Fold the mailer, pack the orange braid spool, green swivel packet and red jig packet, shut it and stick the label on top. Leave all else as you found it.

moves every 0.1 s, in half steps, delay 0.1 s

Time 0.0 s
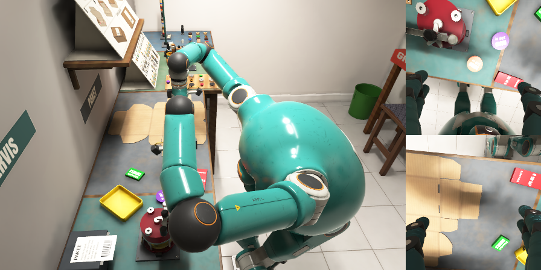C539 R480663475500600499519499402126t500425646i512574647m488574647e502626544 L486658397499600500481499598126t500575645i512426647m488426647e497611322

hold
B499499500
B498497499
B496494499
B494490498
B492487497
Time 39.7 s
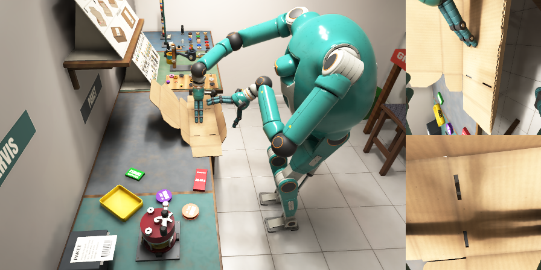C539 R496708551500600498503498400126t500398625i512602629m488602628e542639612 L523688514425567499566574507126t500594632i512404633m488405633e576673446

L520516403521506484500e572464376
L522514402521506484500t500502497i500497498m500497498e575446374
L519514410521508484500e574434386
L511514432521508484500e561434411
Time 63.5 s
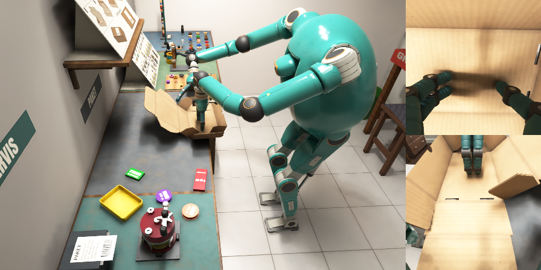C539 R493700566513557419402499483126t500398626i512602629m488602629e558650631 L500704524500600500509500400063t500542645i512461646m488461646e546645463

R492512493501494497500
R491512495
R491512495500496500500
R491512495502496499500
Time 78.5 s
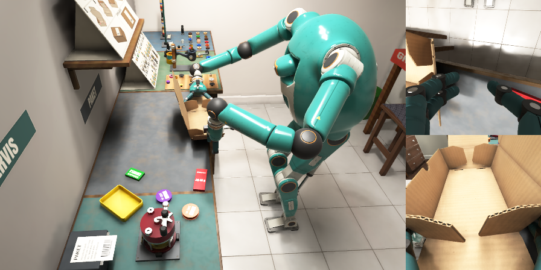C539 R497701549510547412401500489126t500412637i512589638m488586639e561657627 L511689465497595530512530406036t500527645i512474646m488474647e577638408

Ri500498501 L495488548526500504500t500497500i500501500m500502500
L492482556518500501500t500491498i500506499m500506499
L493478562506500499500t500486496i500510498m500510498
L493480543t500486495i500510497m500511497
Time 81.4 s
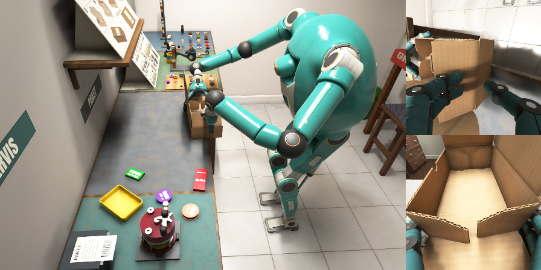C539 R498700550511547412401500488126t500418642i512580642m488578644e561657628 L507685497492583556511556418029t500524645i512477646m488478646e571649419

L496540521476500495500i500500501
R499500498i500498501 L498530516467500495500i500500501
L500520509464500494500
L501518506462500493500
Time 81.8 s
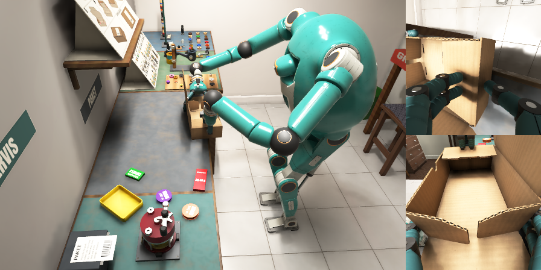C539 R498700550511547412401500488126t500419642i512581642m488579644e561657628 L507692501494589544512545411030t500524645i512477646m488477646e566649425

L500518504462500493500
L500522504463500495500m500500501
L500526504463500495500m500500501
L499528503462500493500
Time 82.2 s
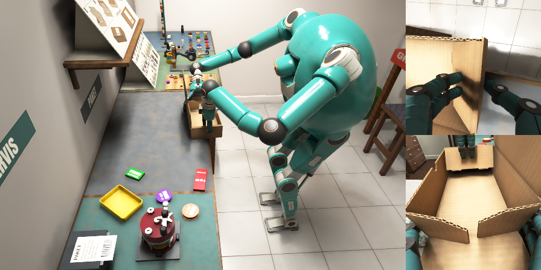C539 R498700550511547412401500488126t500419642i512581642m488579644e561657628 L507695502498598520513520403030t500524645i512477647m488477646e557645433

L498528501462500493500
L498528501463500495500
L498520501472500497500
L500508500486500498500
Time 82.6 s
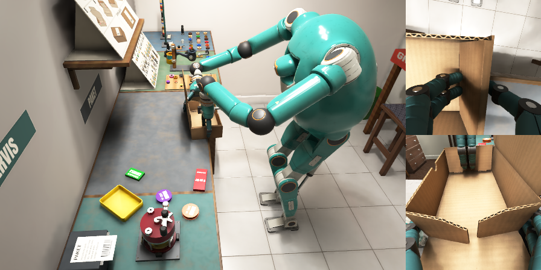C539 R498700550511547412401500488126t500419642i512581642m488579644e561657628 L507702503502600490513490401030t500524645i512477647m488477647e549643447

hold
L499502498
hold
Lt500495500i500501500m500501500
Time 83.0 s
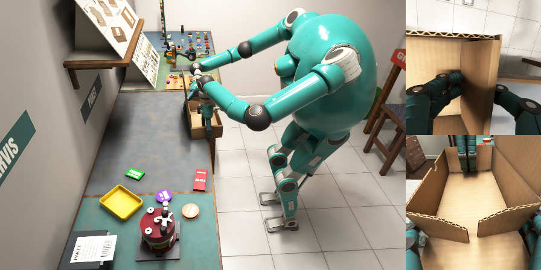C539 R498700550511547412401500488126t500419642i512581642m488579644e561657628 L507702502503599487513487402030t500524645i512477647m488477647e549643448

hold
Lt500495500
Lt500499500m500502500
Lt500492497i500508498m500508498
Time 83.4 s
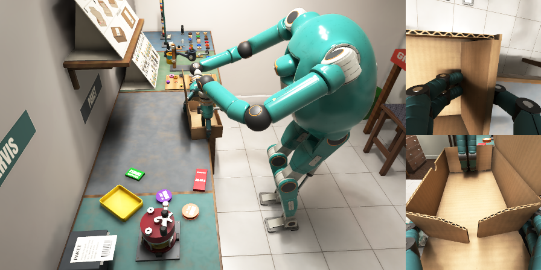C539 R498700550511547412401500488126t500419642i512581642m488579644e561657628 L507702502503599487513487402026t500520646i512477647m488477647e549643448

Lt500484493i500515495m500515495
Lt500478489i500519493m500519493
Lt500481491i500515494m500515494
L501498502501500502500t500483492i500511496m500511496
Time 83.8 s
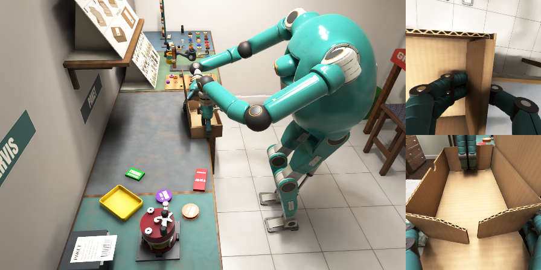C539 R498700551511547412401500488126t500418642i512582642m488579644e561657628 L507702502503599486513486402009t500513643i512487644m488487644e549643448

Lt500485494i500508498
hold
L499500503i500510497m500510497
Lt500484493i500511496m500511496
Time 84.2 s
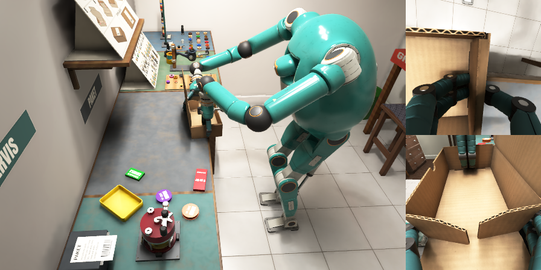C539 R498700551511547412401500488126t500418641i512582642m488579644e561657628 L507702501502599487514486402004t500510642i512489644m488489644e549643447

Lm500512496
L501498502503500501500t500483492i500512495
L500498500507500501500m500512495
L501498497512500501500m500513495
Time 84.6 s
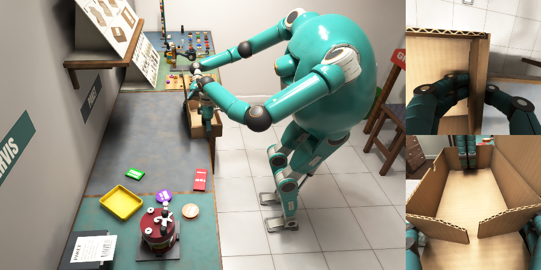C539 R498700551511547412401500488126t500418642i512582642m488579644e561657628 L507702501502599487514487402004t500510643i512489644m488489645e549643447

L501498497514500502500
L501500497514500502500
L501500497514500502500
L499500498514500502500
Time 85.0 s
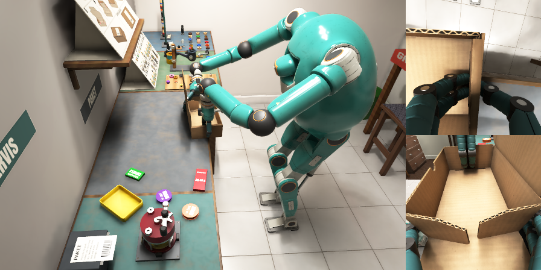C539 R498700550511547412401500488126t500418642i512582642m488579644e561657628 L507702501501600496514496401004t500510643i512488645m488489645e552645442

L499500498514500502500
L501500497513500501500
L501500497512500501500
L500500496512500503500
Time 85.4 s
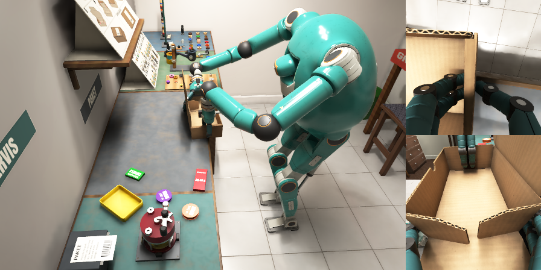C539 R498700550511547412401500488126t500418642i512582642m488579644e561657628 L507702500499600507514507401003t500509643i512488645m488488646e555646438

L500500496514500502500i500514494m500515493
L501500497514500502500
L501500497514500502500
L501500497510500502500
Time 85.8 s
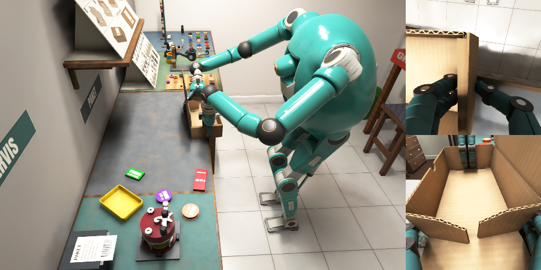C539 R498700550511547412401500488126t500418642i512582642m488579644e561657628 L507702500497598518514518403003t500508642i512488645m488488646e559648432

L499500498504500500500t500486493i500515493
hold
hold
hold
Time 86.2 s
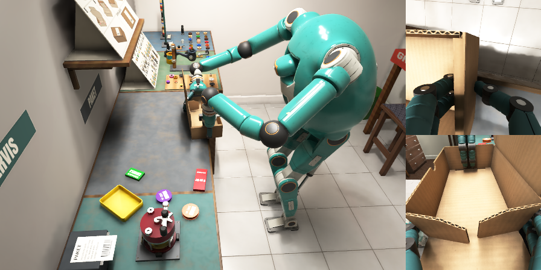C539 R498700550511547412401500488126t500418642i512582642m488579644e561657628 L507702500497598521513521403003t500508642i512488645m488488646e560648432

R501500502500506500500 L491500500500504500500
R501500502500510500500 L482500499500510500500
R500500504500512500500 L477498502500512500500t500487494m500516492
R500500504500510500500 L478500501500512500500
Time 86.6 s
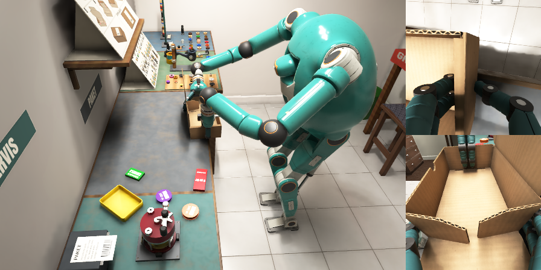C539 R498700550508547412400501492126t500418642i512582642m488579644e563658629 L505702499498598521510521403003t500508642i512488645m488488646e559647433

R501500502500506500500 L487500499
R500500500
hold
hold
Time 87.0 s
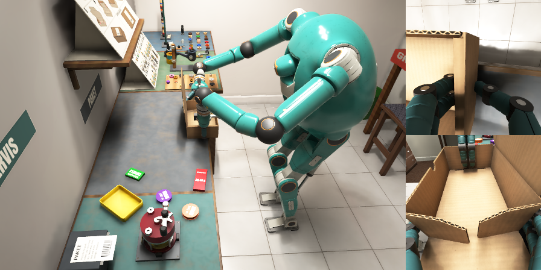C539 R498700551503547412400501497126t500418642i512582642m488579644e565658631 L502702500499598521505521402003t500508642i512488645m488488646e557646435

Rt500501501i500499501 L500506500t500490496i500513494m500514493
Rt500501500i500500501 L500510500t500492497i500512495m500512494
Rt500498499i500501499m500502499 Lt500494499i500510496m500511495
R500498504t500497498i500502498m500503498 Lt500495499m500510495
R501492526t500495497i500503497m500505497 Lt500496499i500509496
